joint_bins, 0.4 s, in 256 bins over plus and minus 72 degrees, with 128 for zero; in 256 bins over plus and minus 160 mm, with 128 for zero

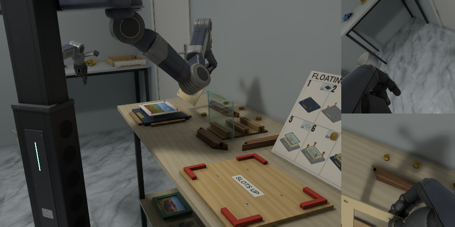R joints 46 52 -43 87 40 -100 66, 555 -288 198, 0 56 -83, 63 -64 -43, 0, tips 16 38 123, 24 50 125, 6 50 125, -10 43 56, -22 42 51. L joints 42 62 -51 48 25 -63 31, 664 467 113, 0 0 -100, -83 -56 0, 25, tips 15 -19 125, 15 -75 126, 6 -43 74, -10 -40 66, -22 -39 60. Torso joints 633. Base. Camera -875 -806 463, 87 41 -28, 41 -91 -5

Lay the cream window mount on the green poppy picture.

115 127 135 110 142 122 136 0 128 128 128 128 129 129 128 128 128 128 128 128 128 128 128 128 128 128 128 128 128 128 65 128 128 128 128 128 128 128 128 128 128 128 128 128 128 128 128 128 128 128
